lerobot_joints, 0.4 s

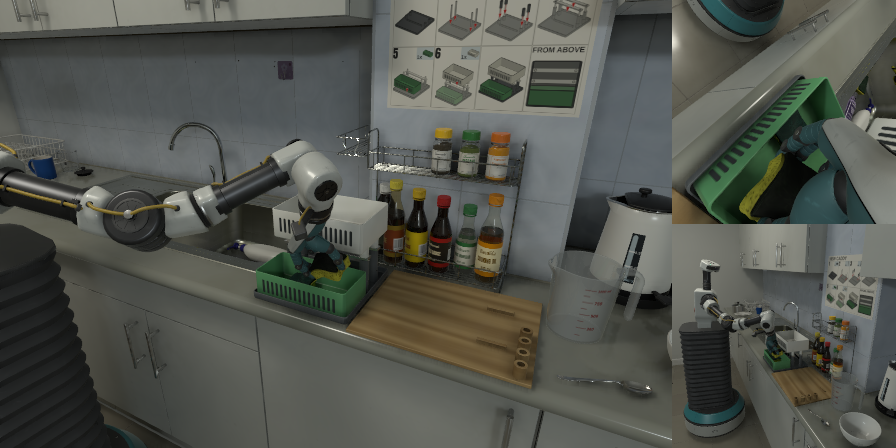R joints 52 59 51 62 -106 -137, 435 -674 953, 43 -31 -85, -13 91 -40, 54, tips 15 10 125, 24 80 126, 7 80 126, -10 40 65, -21 40 58. Torso joints 309. Base. Camera -198 -1136 1376, 76 52 -38, 56 -83 -1
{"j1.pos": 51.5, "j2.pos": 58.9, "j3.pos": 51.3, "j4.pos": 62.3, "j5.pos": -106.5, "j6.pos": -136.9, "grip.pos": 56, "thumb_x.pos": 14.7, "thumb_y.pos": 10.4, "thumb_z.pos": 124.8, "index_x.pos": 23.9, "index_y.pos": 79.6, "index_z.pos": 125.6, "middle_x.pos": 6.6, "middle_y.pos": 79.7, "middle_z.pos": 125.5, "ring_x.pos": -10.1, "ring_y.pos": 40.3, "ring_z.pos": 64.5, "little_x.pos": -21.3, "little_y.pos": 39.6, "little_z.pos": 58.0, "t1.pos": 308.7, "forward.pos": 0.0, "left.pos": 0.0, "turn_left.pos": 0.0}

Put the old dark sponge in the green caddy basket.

{"j1.pos": 56.0, "j2.pos": 53.9, "j3.pos": 41.5, "j4.pos": 54.6, "j5.pos": -101.7, "j6.pos": -142.6, "grip.pos": 39, "thumb_x.pos": 14.8, "thumb_y.pos": 18.4, "thumb_z.pos": 123.8, "index_x.pos": 23.6, "index_y.pos": 76.8, "index_z.pos": 125.4, "middle_x.pos": 6.6, "middle_y.pos": 75.6, "middle_z.pos": 124.5, "ring_x.pos": -10.0, "ring_y.pos": 40.3, "ring_z.pos": 62.4, "little_x.pos": -21.3, "little_y.pos": 39.6, "little_z.pos": 57.0, "t1.pos": 308.8, "forward.pos": 0.0, "left.pos": 0.0, "turn_left.pos": 0.0}
